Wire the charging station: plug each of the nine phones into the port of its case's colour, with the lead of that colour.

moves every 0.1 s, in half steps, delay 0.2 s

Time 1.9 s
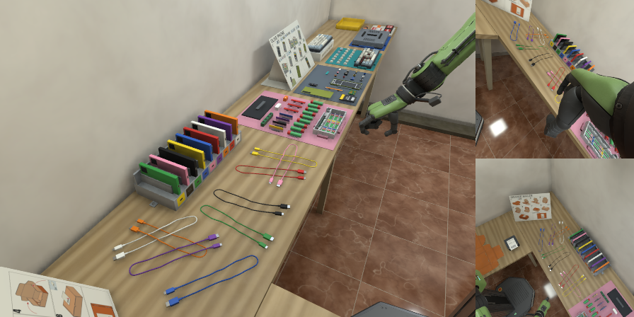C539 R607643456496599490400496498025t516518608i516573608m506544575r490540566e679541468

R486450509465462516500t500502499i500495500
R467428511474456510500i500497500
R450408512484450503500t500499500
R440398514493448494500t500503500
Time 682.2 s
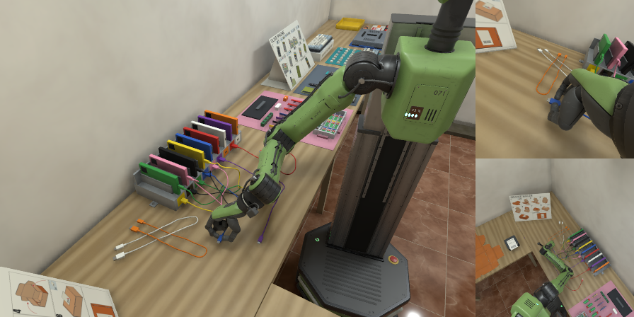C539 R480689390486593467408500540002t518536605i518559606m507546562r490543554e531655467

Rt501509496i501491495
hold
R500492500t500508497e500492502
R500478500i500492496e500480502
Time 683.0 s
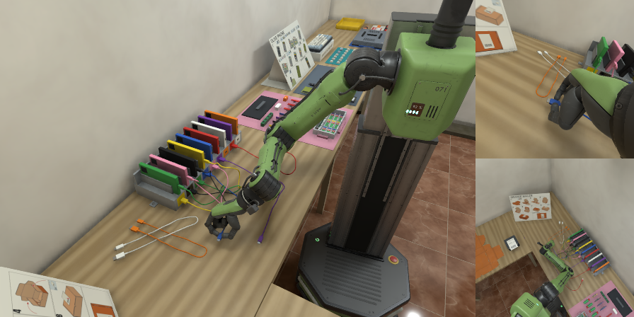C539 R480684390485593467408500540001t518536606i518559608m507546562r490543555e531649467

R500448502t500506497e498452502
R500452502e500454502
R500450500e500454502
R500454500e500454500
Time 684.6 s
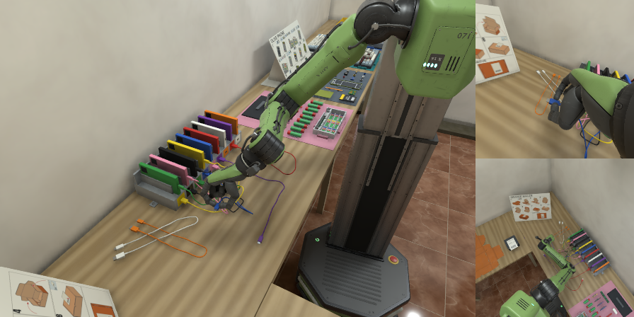C539 R480654390486593467408500540001t518536606i519559608m507546562r490543555e531620467

Rt502505498
R514504497504494498500
R535512493510484495500i501494496
R561518488515472491500i501495497
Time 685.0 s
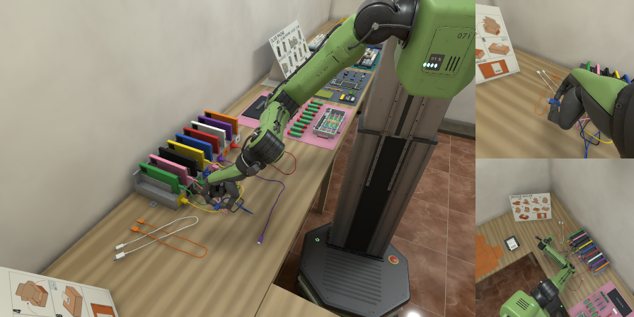C539 R481654390486594468408500538001t519535606i518558607m507546562r490543555e531620467

R581520485519462488500
R595520483521454488500
R601518485523450488500t500505497
R601512489523448488500
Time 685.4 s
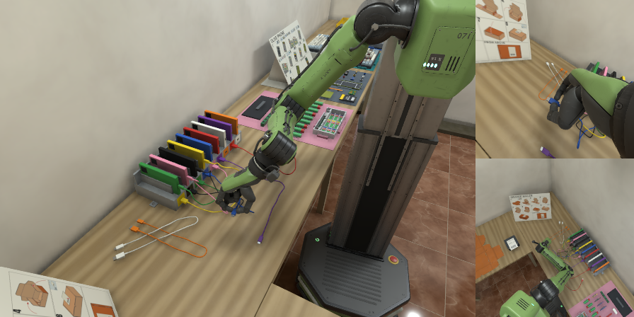C539 R499659387502598480401504510001t519535606i518558607m507546562r490543555e538625466

R599508489521448490500
R592506492517446492500
R584504496516446495500
R570502500514448499500
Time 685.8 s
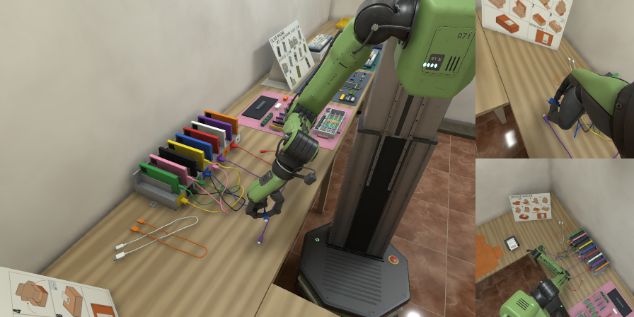C539 R517660386512599495403510478001t519535606i518558607m507546562r490543555e549631465

R558500501512454501500
R542500500508462501500
R528500499506472501500
R516500501504482502500
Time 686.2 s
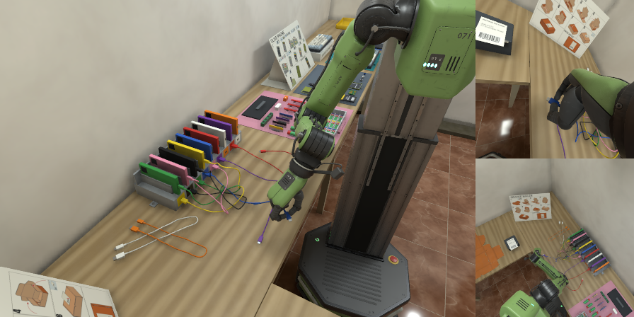C539 R529660387511599508415513449001t519535606i518558607m507546562r490543555e556634465

hold
hold
hold
R500500498 B500500498
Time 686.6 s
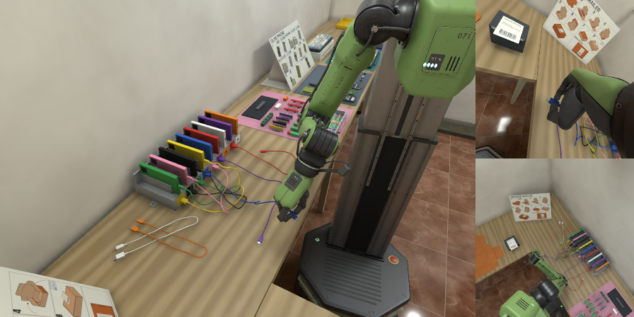C539 R531660387509599510419513442001t519535606i518558607m507546562r490543555e558635466

B500500489
B500500472
R498500502 B500500454
R499500504 B500500440
B500500432
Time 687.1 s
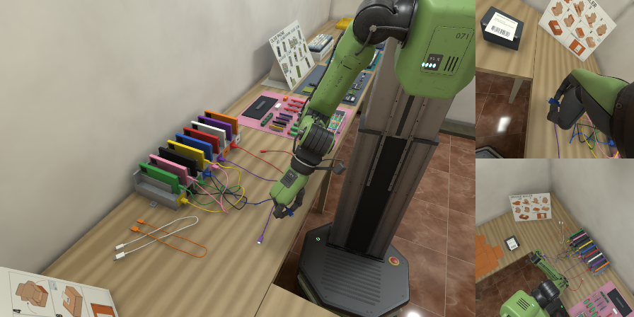C539 R526660394510599510415513448001t519535606i518558607m507546562r490543555e558635470

B500500429
B500500431
B500500439
B500500451
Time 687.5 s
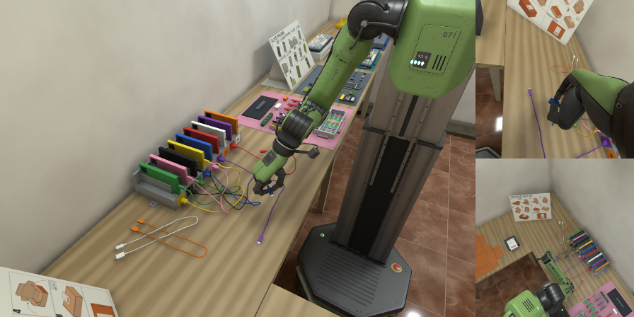C539 R515661416511599508407513466001t519535606i518558607m507546562r490543555e562635485

B500500467
B500500485
R501500497
hold
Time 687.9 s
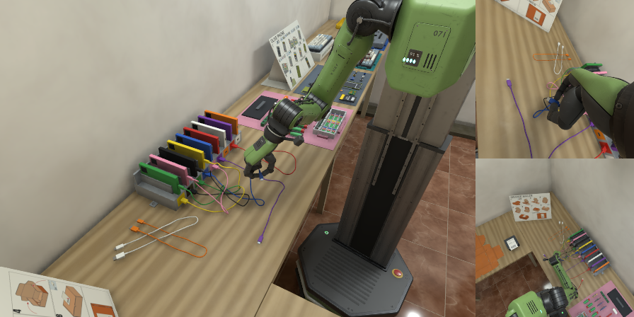C539 R512661429512599506404513476001t519535606i518558607m507546562r490543555e565635492

hold
hold
hold
R506500499503490501500
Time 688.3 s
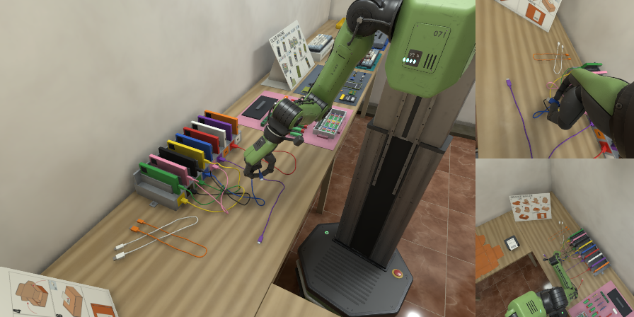C539 R512661428512599506404514476001t519535606i518558607m507546562r490543555e565635491

R512500496504478504500t499505497
R518500496508466507500
R520500499510458511500
R516502501512452514500
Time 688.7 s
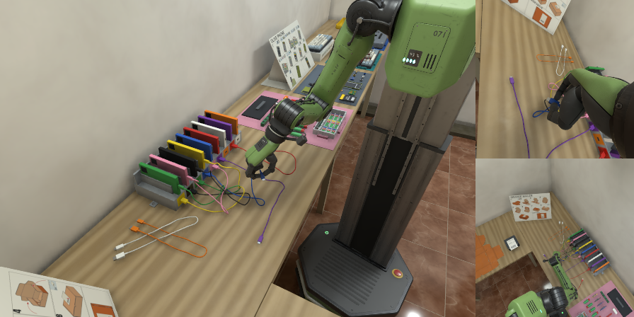C539 R514661428509599511408512463002t519535606i518558607m507546562r490543555e567635492

R513502503512450516500
R508502503513450518500
R504502504512452521500
R501502506513452522500
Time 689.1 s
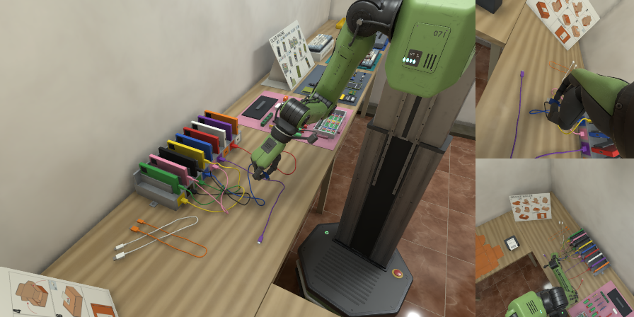C539 R516661429492598520425507434002t518535606i518558607m507546562r490543555e572635496

R497502508514454524500t500506498
R493502508515454526500
R491500509516454528500
R489502514519456529500t500505498
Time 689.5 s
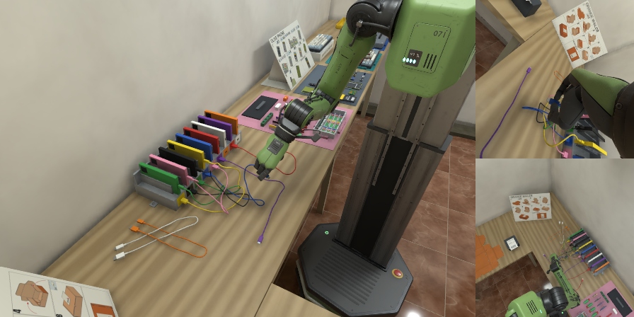C539 R514661430468592523450504414001t518535606i518558607m507546562r490543555e575634502

R488504517519458529500
R487504520521458530500
R487504520523458529500
R485504523525460528500
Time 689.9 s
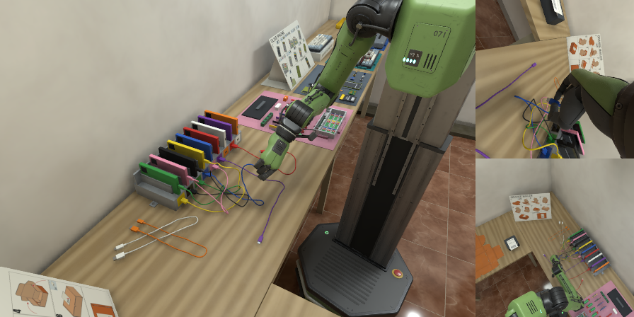C539 R511661434443579521477509403001t518535606i518558607m507546562r490543555e576631510

R482506527527462527500
R480508528528462529500
R480508528529462528500
R479508530531462527500
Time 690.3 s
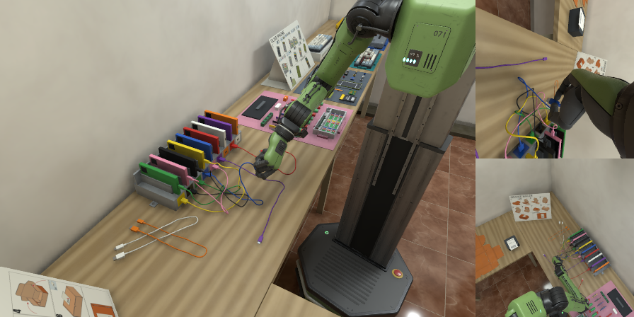C539 R506662439423562515502526403001t518535606i518558607m507546562r490543555e574626519

R477508534531464527500
R476510537532464524500
R474510537532464524500
R474508537532464524500
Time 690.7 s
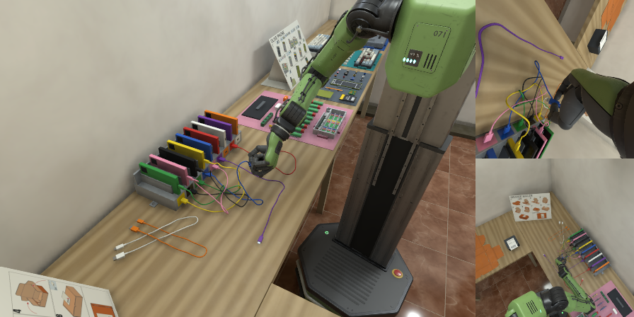C539 R501663445410544505520549415001t518535606i518558607m507546562r490543555e569618527

R474508537534464523500
R473506536534464523500
R471506537536464522500
R469504537536464522500
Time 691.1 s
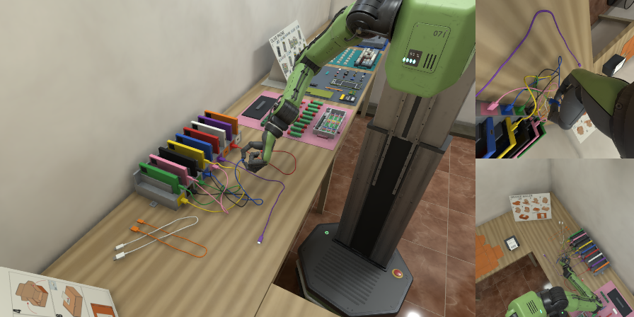C539 R495664452405529489529571436001t518535606i518558607m507546562r490543555e562609534

R469504536535464521500
R468502534535462521500
R469500531535462521500
R470498529532462520500
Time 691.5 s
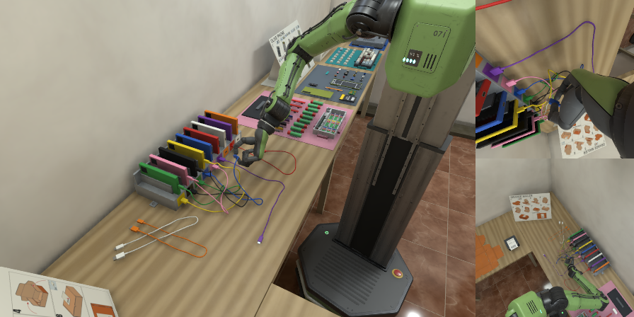C539 R489664459407520469530588464001t518535606i518558607m507546562r490543555e554599538

R473498527531462518500
R476496523529466517500
R478496518525470514500
R482498513521476512500
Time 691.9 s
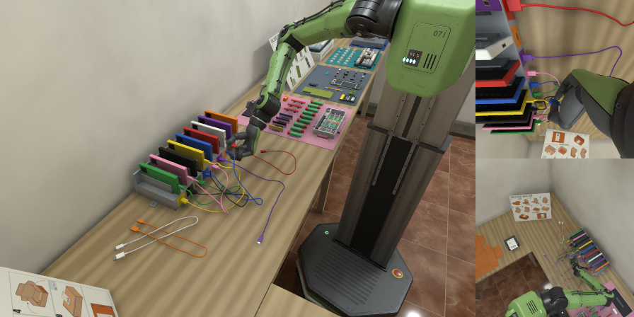C539 R484664464416517449524597493001t518535606i518558607m507546562r490543555e545589540

R488498508515482508500
R494498505509490504500
hold
hold
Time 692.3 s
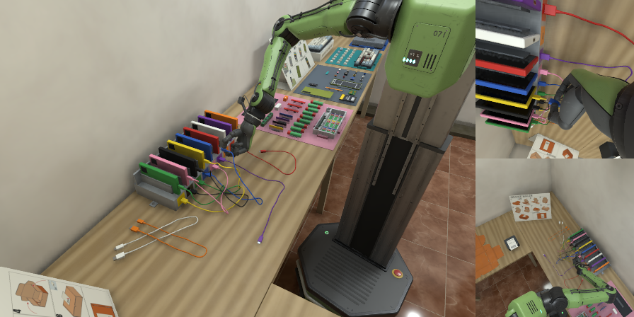C539 R481663465422518440517598507001t518535606i518558607m507546562r490543555e541584539

hold
hold
R493510504499498503500
R485520510496496506500
R481530516496494509500
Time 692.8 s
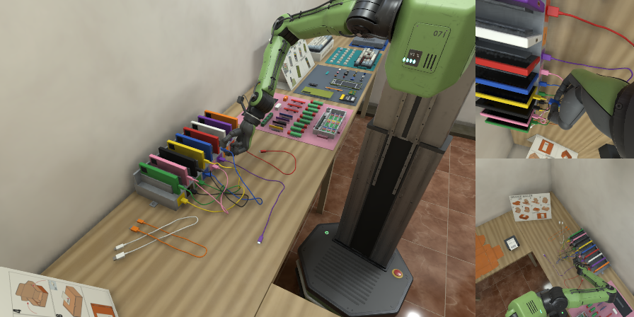C539 R480664466422517439516598507001t518535606i518558607m507546562r490543555e542585539

R482532518496494509500
R486534516496494509500
R487530513496496509500
R486522512496498506500
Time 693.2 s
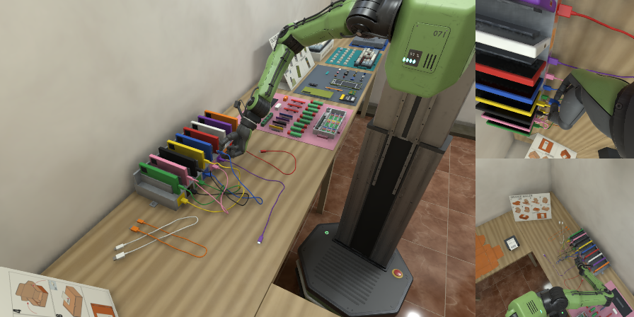C539 R477670469424511436510599504001t518535606i518558607m507546562r490543555e549594539

R484514512497500504500
R487506509497502504500
R490504507
R495500503
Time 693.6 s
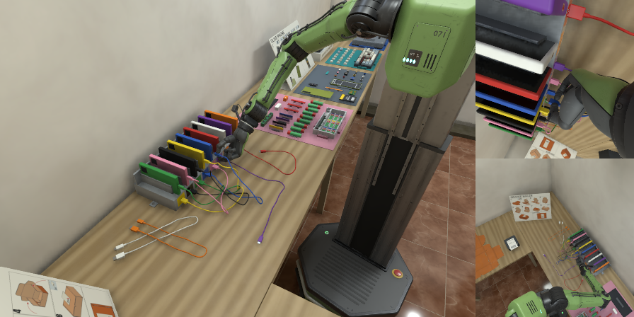C539 R474673471424506435506600502001t518535606i518558607m507546562r490543555e551599537

hold
hold
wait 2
R499500503505498502500
R500498504509494504500
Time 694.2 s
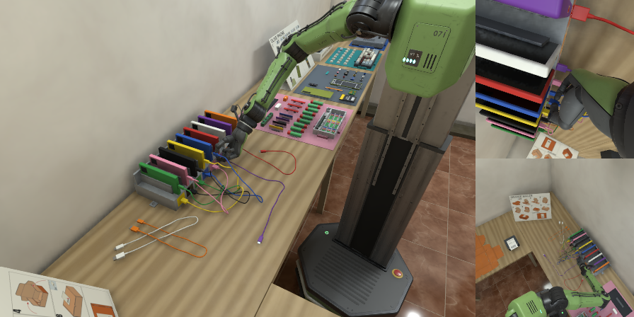C539 R473673472424506435506600502001t518535606i518558607m507546562r490543555e551599537

R497498504
R495500503
R495500503497502499500
R496500504496504497500t501506496i501496498
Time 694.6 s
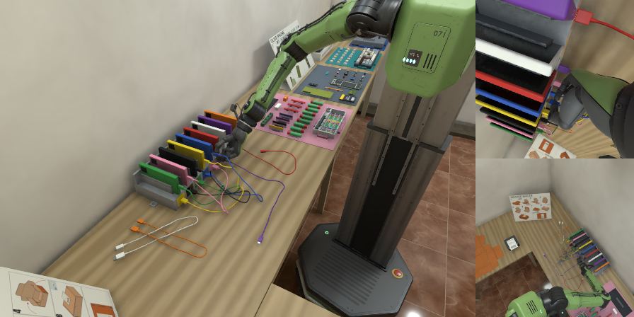C539 R473673472425507434504600506001t518535607i519558607m507546562r490543555e551598537

R496500504496504497500
hold
hold
hold
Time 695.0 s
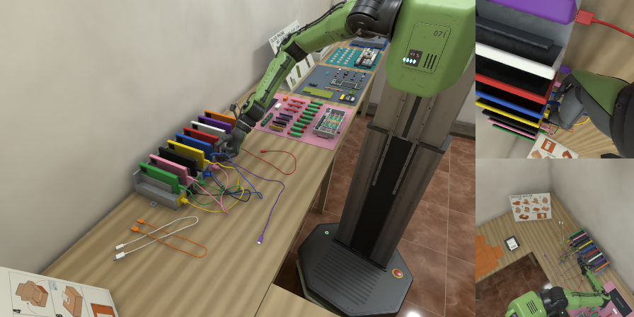C539 R472673473424506435505600503001t518535607i519558607m507546562r490543555e550598537

hold
hold
hold
R502500499502502499500
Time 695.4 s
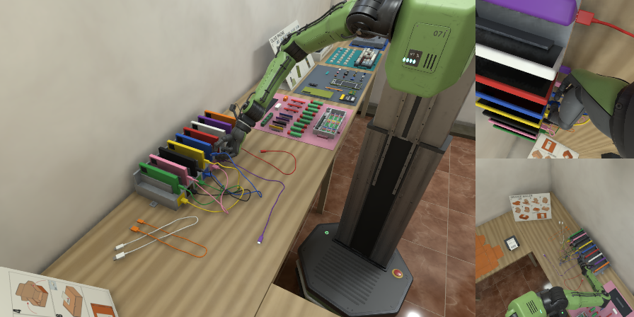C539 R472673473424506435505600503001t518535606i519558607m507546562r490543555e550598537

R504500496
R508500489503502501500
R505500484501502502500
R497500477496502504500
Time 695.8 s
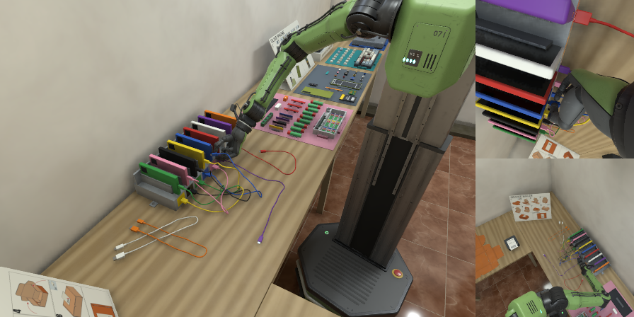C539 R472673472423507436506600505001t518535606i519558607m507546562r490543555e551599537

R488502472495502507500
R485502474495502507500
R485500478495502507500
R486500485496500504500
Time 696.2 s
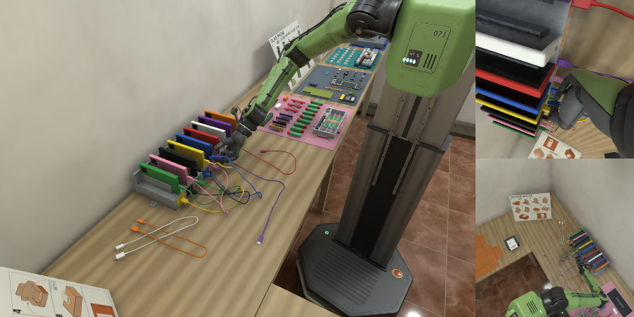C539 R471673467422502437501600502001t519535606i519558607m507546562r490543555e553605534

R488500490497500504500
R494500492497500504500
R494500492
R494500492498502501500
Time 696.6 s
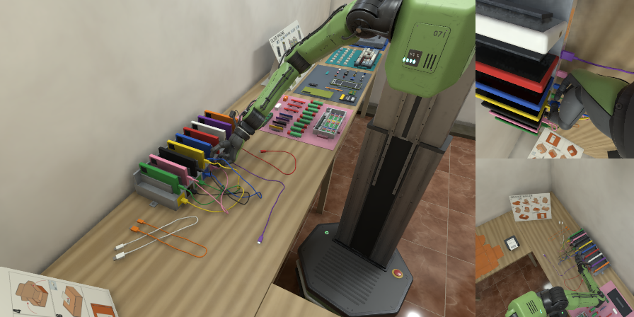C539 R468673465422498438498600499001t519535606i519558607m507546562r490543555e554608531

R496500491
R496500493
R497500495501500502500
hold
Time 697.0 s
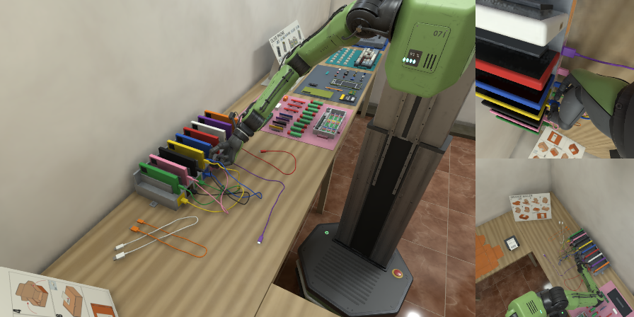C539 R467673464421497439497600498001t519535606i519558607m507546562r490543555e554610530

hold
hold
hold
Rt500506497i500496499
hold
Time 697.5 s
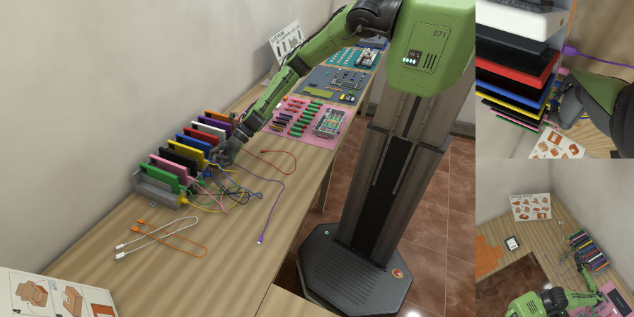C539 R467673463421496438497600498001t519535606i519558607m507546562r490543555e554610529

hold
hold
Rt500503499i500498499
R499500498t500499500i500499500
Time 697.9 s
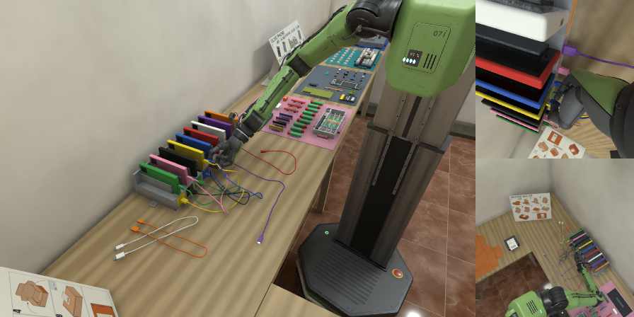C539 R467673463421496438497600498001t519536606i518559608m507546562r490543555e554610529

R498500496498500501500t500498500i500501500
R499500494
R499498494
R498498492
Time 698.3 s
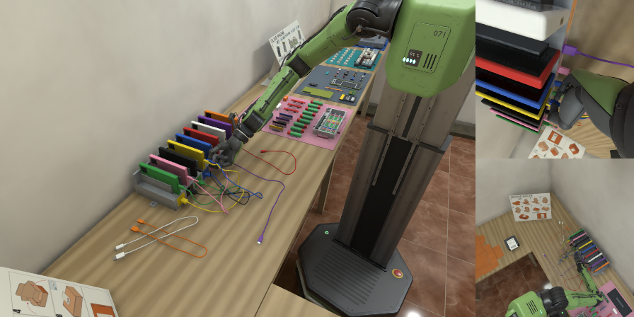C539 R467673463421496438496600497003t519534606i518559608m507546562r490543555e554611529

R498498492
R499500494500500500500
hold
R499500498500500500500
